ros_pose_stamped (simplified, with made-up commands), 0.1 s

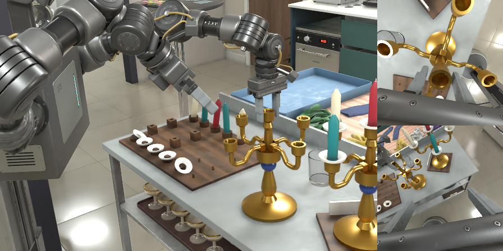R 498 -278 525, 55 30 -78, 39 -92 -8, 110. L 676 117 316, 1 1 -100, -80 -59 -1, 49. Camera 541 -1300 889, -6 92 -39, 100 4 -7
right_pose: {position: {x: 0.4978, y: -0.2776, z: 0.5247}, orientation: {x: -0.927, y: -0.176, z: -0.316, w: 0.102}}
right_gripper: {position: 0.1100}
left_pose: {position: {x: 0.6756, y: 0.1171, z: 0.3156}, orientation: {x: -0.893, y: 0.450, z: -0.002, w: 0.004}}
left_gripper: {position: 0.0490}

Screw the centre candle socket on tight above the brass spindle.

right_pose: {position: {x: 0.4974, y: -0.2771, z: 0.5249}, orientation: {x: -0.927, y: -0.176, z: -0.316, w: 0.102}}
left_pose: {position: {x: 0.6758, y: 0.1170, z: 0.3155}, orientation: {x: -0.976, y: 0.217, z: -0.004, w: 0.002}}
